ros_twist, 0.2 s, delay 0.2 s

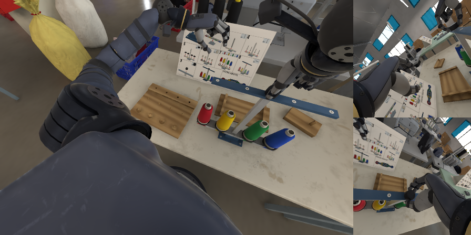R 439 19 309, 2 2 -100, 100 -8 2, 26, tips 15 25 125, 24 67 126, 6 66 125, -10 43 56, -22 42 51. L 546 269 278, 36 -49 -79, -45 65 -61, 44, tips 15 -17 125, 24 -77 125, 6 -76 125, -10 -40 66, -22 -39 60. Base. Head 44 60. Camera 98 47 559, 36 35 -87, 70 -72 0

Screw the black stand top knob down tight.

right_twist: {linear: {x: -0.001, y: 0.002, z: -0.001}, angular: {x: -0.04, y: 0.00, z: 1.13}}
right_gripper: {position: 0.043}
right_thumb: {thumb_x: 0.000, thumb_y: -0.023, thumb_z: 0.000}
right_index: {index_x: 0.000, index_y: 0.031, index_z: -0.003}
right_middle: {middle_x: 0.000, middle_y: 0.028, middle_z: 0.000}
right_ring: {ring_x: 0.002, ring_y: -0.007, ring_z: 0.020}
right_little: {little_x: -0.002, little_y: -0.005, little_z: 0.013}
left_twist: {linear: {x: 0.000, y: 0.000, z: 0.000}, angular: {x: 0.00, y: 0.00, z: 0.00}}
left_gripper: {position: 0.044}
left_thumb: {thumb_x: 0.000, thumb_y: 0.000, thumb_z: 0.000}
left_index: {index_x: 0.000, index_y: 0.000, index_z: 0.000}
left_middle: {middle_x: 0.000, middle_y: 0.000, middle_z: 0.000}
left_ring: {ring_x: 0.000, ring_y: 0.000, ring_z: 0.000}
left_little: {little_x: 0.000, little_y: 0.000, little_z: 0.000}
cmd_vel: {linear: {x: 0.000, y: 0.000}, angular: {z: 0.00}}
head: {pan: 0.00, tilt: 0.00}
